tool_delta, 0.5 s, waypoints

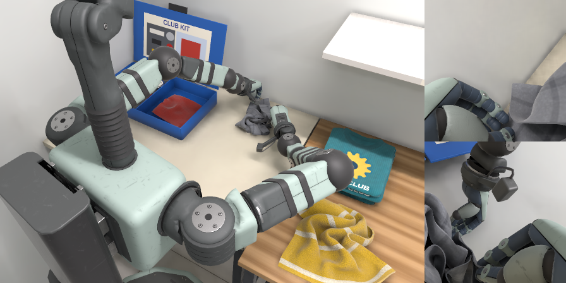R 202 800 926, 6 70 71, -12 -70 70, 0, tips 13 33 105, 19 41 105, 5 40 106, -10 38 102. L 153 835 1069, 14 97 19, -56 23 -79, 6, tips 13 -31 103, 18 -48 104, 4 -51 105, -11 -53 102. Base. Camera 853, -1 70 71, 100 1 0

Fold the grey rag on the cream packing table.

R500499500t503530484i497485493m499490494r500501500 L500502506500500500510t500506502i500496501m500499501r500500500
